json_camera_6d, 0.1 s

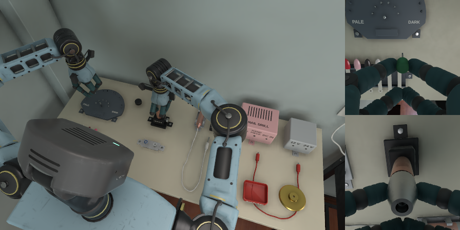R -39 -22 976, 2 56 83, 36 -78 52, 19, tips 19 -17 108, 19 17 108, -19 6 103, -19 -6 104. L -309 -92 897, 2 55 83, 95 24 -18, 8, tips 18 12 130, 19 -12 131, -19 -6 130, -19 6 130. Base. Camera 901, -2 -56 -83
{"right": {"position": [-0.039, -0.022, 0.976], "rotation": [-0.933, -0.285, 0.218, 0.358, -0.779, 0.515], "gripper": 0.019, "thumb": [0.019, -0.017, 0.108], "index": [0.019, 0.017, 0.108], "middle": [-0.019, 0.006, 0.103], "ring": [-0.019, -0.006, 0.104]}, "left": {"position": [-0.309, -0.092, 0.897], "rotation": [0.305, -0.796, 0.523, 0.952, 0.244, -0.184], "gripper": 0.008, "thumb": [0.018, 0.012, 0.130], "index": [0.019, -0.012, 0.131], "middle": [-0.019, -0.006, 0.130], "ring": [-0.019, 0.006, 0.130]}, "base": [0.000, 0.000, 0.000]}

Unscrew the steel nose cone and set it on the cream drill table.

{"right": {"position": [-0.039, -0.032, 0.982], "rotation": [-0.967, 0.224, -0.123, -0.255, -0.798, 0.546], "gripper": 0.003, "thumb": [0.019, -0.007, 0.102], "index": [0.019, 0.001, 0.097], "middle": [-0.019, 0.001, 0.100], "ring": [-0.019, -0.001, 0.100]}, "left": {"position": [-0.309, -0.092, 0.898], "rotation": [0.305, -0.795, 0.524, 0.952, 0.244, -0.184], "gripper": 0.000, "thumb": [0.018, 0.004, 0.127], "index": [0.016, 0.001, 0.125], "middle": [-0.019, 0.006, 0.124], "ring": [-0.019, -0.006, 0.124]}, "base": [0.000, 0.000, 0.000]}
